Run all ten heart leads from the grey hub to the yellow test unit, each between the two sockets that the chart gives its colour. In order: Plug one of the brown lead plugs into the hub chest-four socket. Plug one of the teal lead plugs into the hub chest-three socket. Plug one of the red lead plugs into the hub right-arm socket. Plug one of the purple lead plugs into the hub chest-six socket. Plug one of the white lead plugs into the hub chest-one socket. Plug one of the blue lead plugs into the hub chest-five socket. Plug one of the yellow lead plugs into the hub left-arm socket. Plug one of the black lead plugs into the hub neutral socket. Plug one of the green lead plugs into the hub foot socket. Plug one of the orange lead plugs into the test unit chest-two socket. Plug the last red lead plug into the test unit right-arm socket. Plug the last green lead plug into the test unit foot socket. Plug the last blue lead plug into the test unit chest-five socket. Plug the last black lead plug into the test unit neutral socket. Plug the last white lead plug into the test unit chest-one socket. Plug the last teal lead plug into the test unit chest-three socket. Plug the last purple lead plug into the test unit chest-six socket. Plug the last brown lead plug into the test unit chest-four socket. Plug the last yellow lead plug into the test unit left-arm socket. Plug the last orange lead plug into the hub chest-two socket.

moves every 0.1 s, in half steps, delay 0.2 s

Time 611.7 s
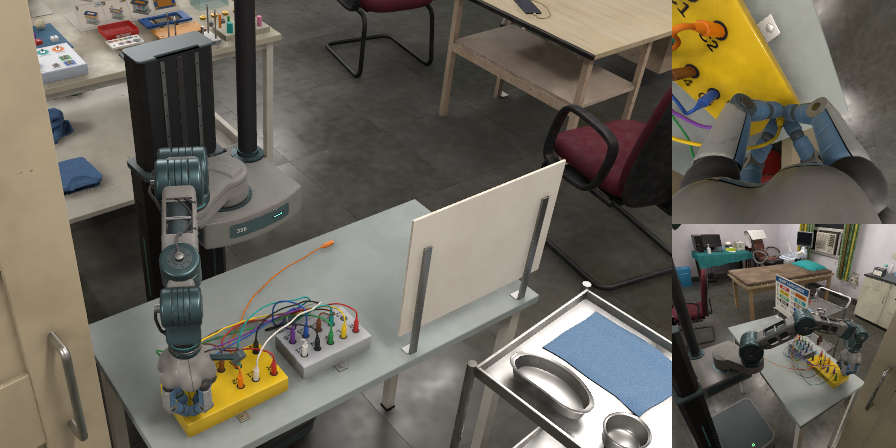C537 R444809507500600500436500423004t500486655i508500655m500509655r485500656e434725575

R501494502i501500500m500501500r500500499
R501484502t500498499i502500499m500502499r499500499
R500470500496500500500t500496500i505500500m500505500r497500500
R500456500489500500500t500486501i520500500m500519500r486500500
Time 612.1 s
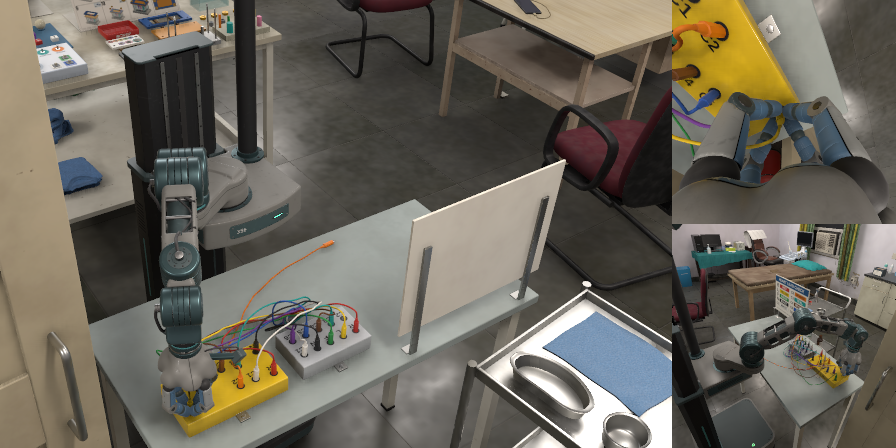C537 R444808507500600500436500423009t500483656i511500656m500512656r482500656e434724575

R499446503482500498500t500489502i518500502m500518501r486500501
R499438503478500498500m500513501r491500501
R500432504474500499500t500498501r498500501
R501430504474500499500
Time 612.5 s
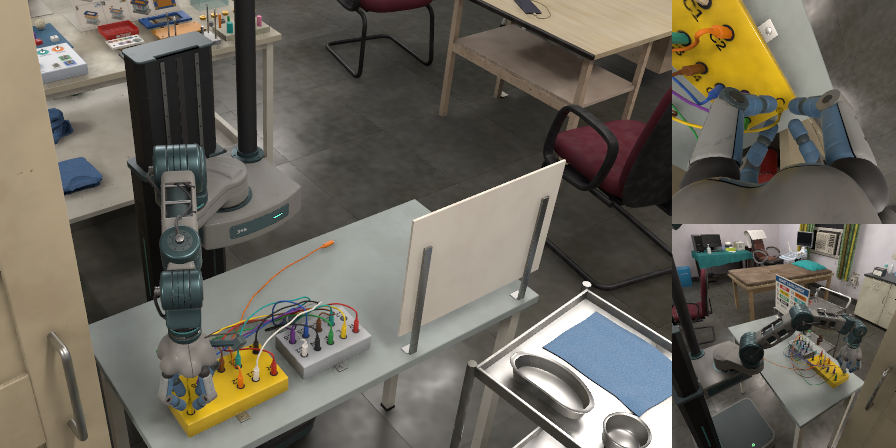C537 R445800507500600493436495423034t500472656i525500656m500525656r472500656e432718580

R503432507476498499500t500504500i496500500m500496500r504500500
R515448533481488496500r505500500
R533466564487474494500t500504500i496500500
R547476595487462494500t500499500i499500500m500501500r501500500
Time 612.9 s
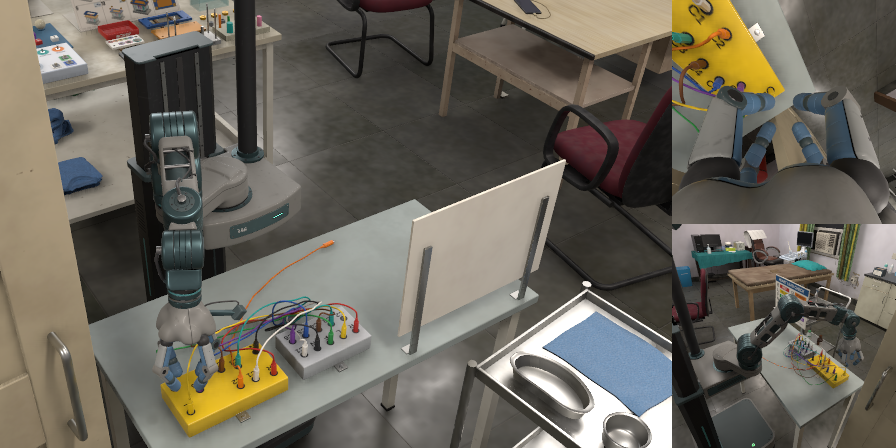C537 R445786507501597475436481425039t500471657i529500657m500529657r470500657e430707592

R554482608484454493500t500505498i491500497m500492497r508500497
R556488611484450493500t500501500i498500500m500498500r502500500e457468600
R554490608484448493500t500506498i492500497m500491497r509500497
R551492605484448493500t500511495i484500492m500484492r517500492
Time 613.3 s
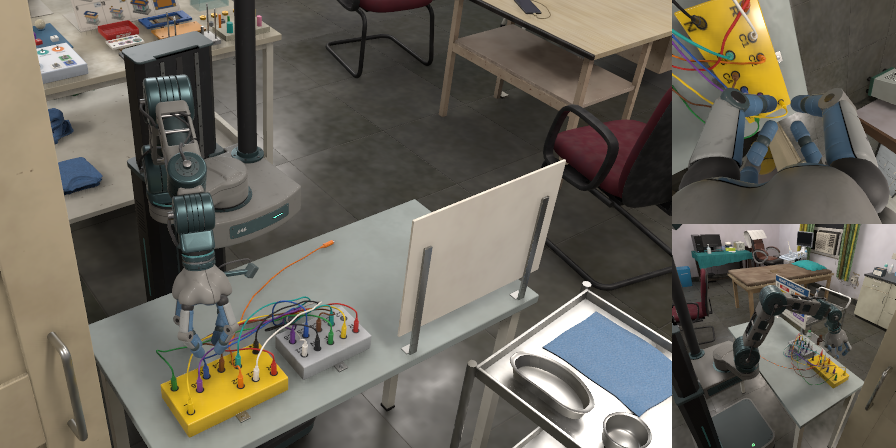C537 R454780524512593465455474414032t500475657i524500657m500526656r475500657e424697612

R552494602486448491500t500501500i498500500m500499500r501500500
R551496598486448492500t500495503i508500504m500507504r492500504
R547496595486448492500
R547498595486448491500i507500503
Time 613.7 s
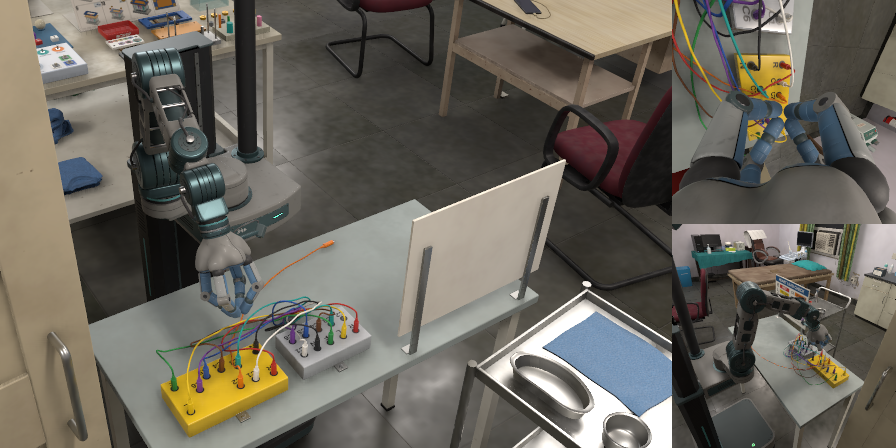C537 R466778546530587462487464408011t500484653i512500652m500514652r487500652e416692630

R547498595486448491500
R549500595488446492500
R549502593490446491500
R549502593494446490500
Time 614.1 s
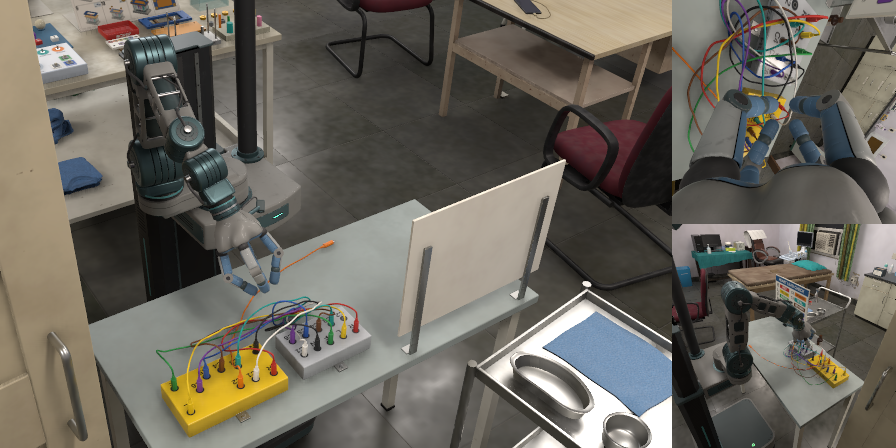C537 R476777566548581467519453414028t500476657i523500658m500524657r476500658e410691641

R549502595496446489500
R552504596498446488500
R554508595500446489500
R554510595503446490500
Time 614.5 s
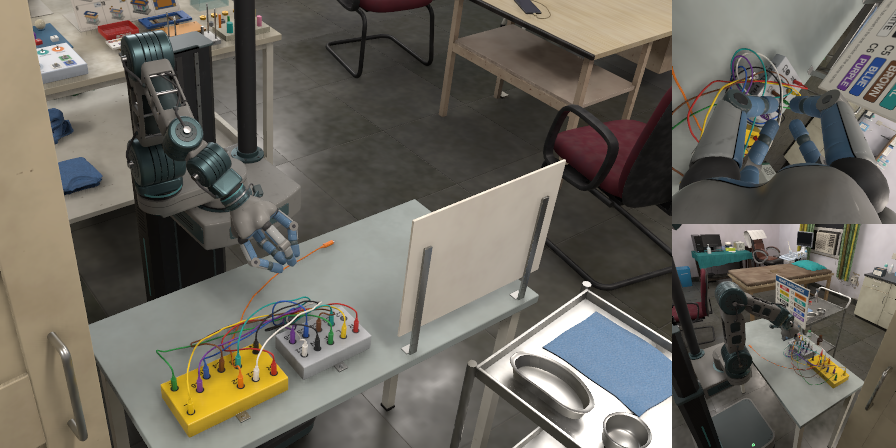C537 R487777586563575483546446430028t500476657i524500658m500524657r476500658e408690644

R554514597506446489500
R555518599509446490500
R556522601512446493500
R559534604516450496500e575522433
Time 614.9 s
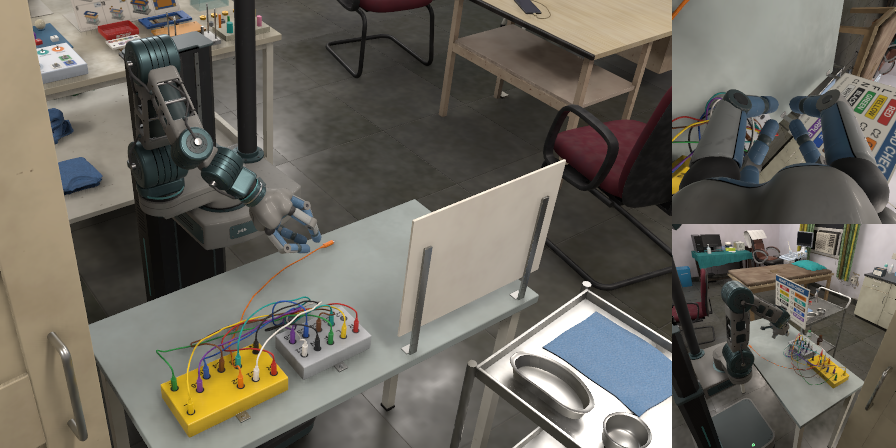C537 R499779607570570510565442451028t500476657i524500658m500524657r476500658e413691638

R557546598518456497500
R541554574515470501500
R525552542510486505500
R509534518
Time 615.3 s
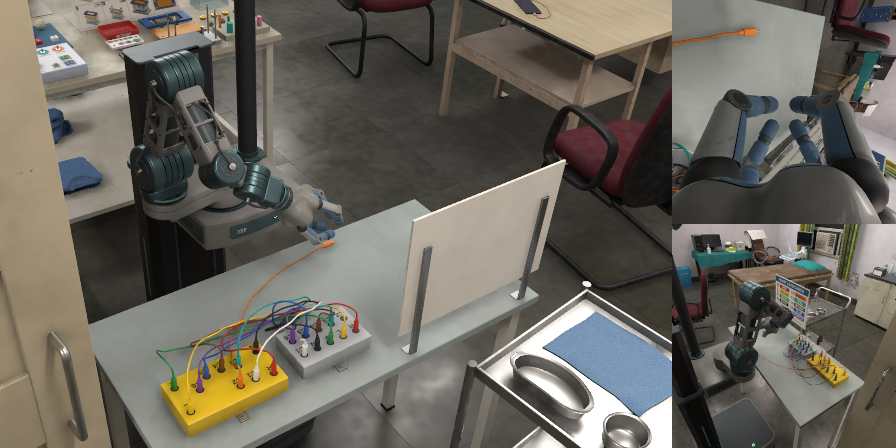C537 R511786630564565541577443471028t500476657i524500658m500524657r476500658e428695624

R502514506
R500502500
hold
hold
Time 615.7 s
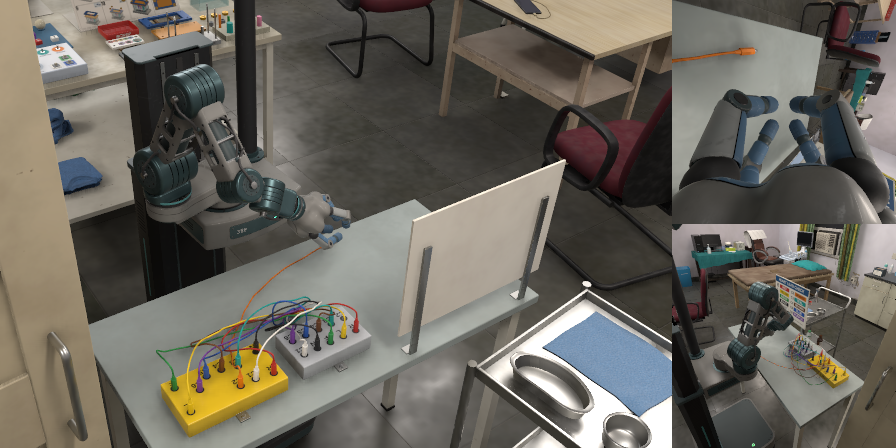C537 R514793635560564548580446473028t500476657i524500658m500524657r476500658e436698619

B496500500
B484500500
B470500500
B464500500
B469500499
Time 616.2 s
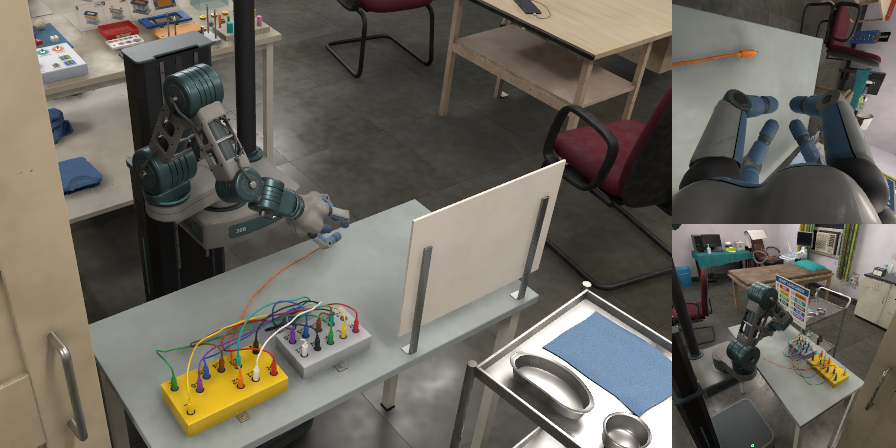C537 R512793637560564548580446473028t500476657i524500658m500524657r476500658e434698621

B484500499
hold
hold
R502504499499500498500 B500500500
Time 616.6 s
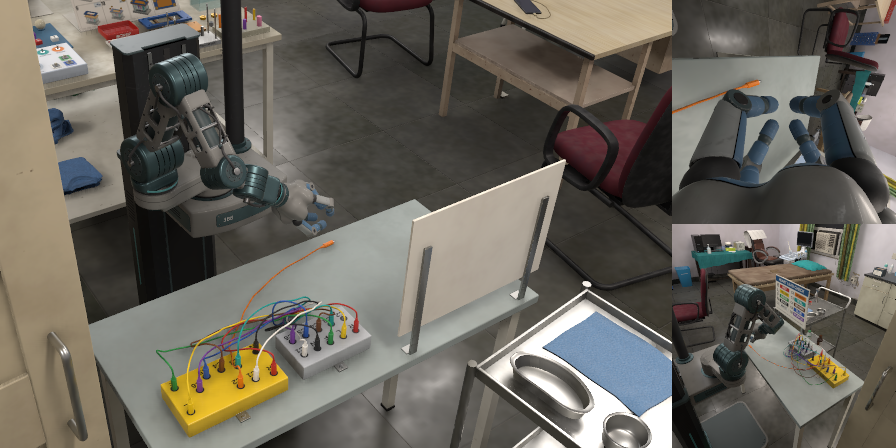C537 R504792647560564547579445473028t500476657i524500658m500524657r476500658e427698631

R500510500499502496500
R503536497
R505558496501500502500
R503558497
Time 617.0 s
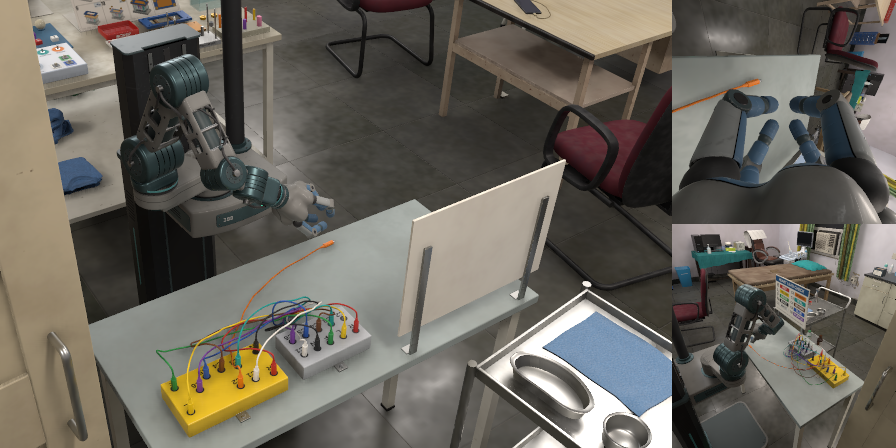C537 R504794647561564547579444473028t500476657i524500658m500524657r476500658e427698630

R502542499501500502500
R500522500501500502500
R500510500
hold
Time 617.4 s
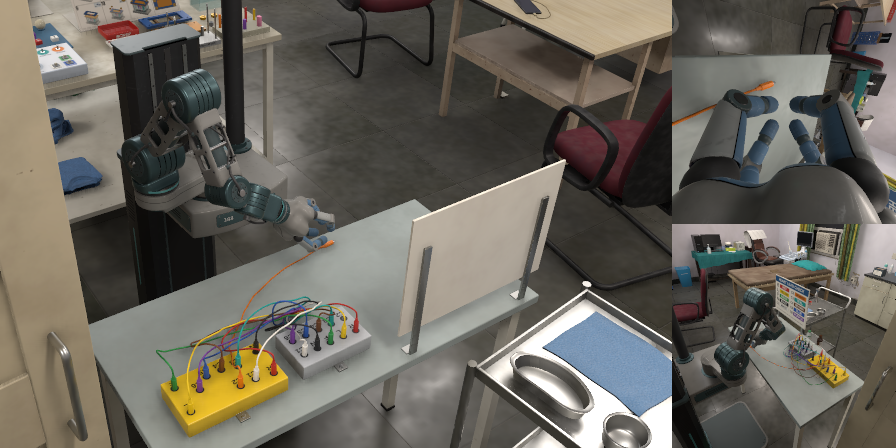C537 R505804646560564548579446473028t500476657i524500658m500524657r476500658e434704624

R500500500
hold
hold
R508508514500498500500
R515518528501498502500
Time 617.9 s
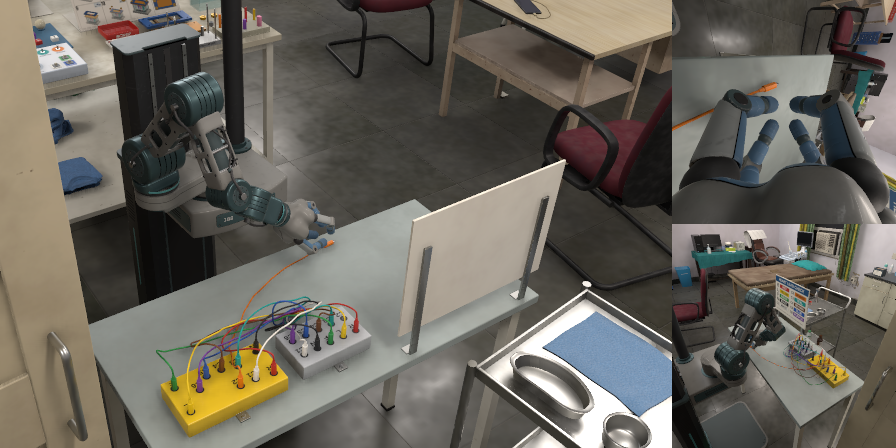C537 R505806646560564548580446473028t500476657i524500658m500524657r476500658e435704623

R520530541501498502500
R521538543500498500500
R517540532499498498500
R509536518
